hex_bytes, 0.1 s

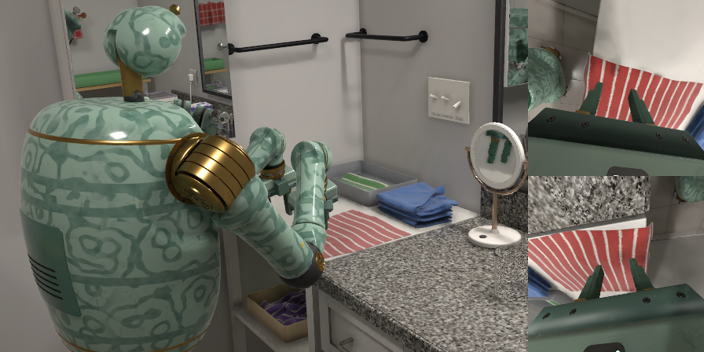R 81 580 1508, 1 94 34, -86 18 -48, 46. L 0 586 1647, 8 98 19, 86 -17 48, 46. Base. Camera 1508, -2 28 96, 100 7 0

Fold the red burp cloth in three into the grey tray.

8127BA8667697F88218BB7DF85285D8838008198D6800800800
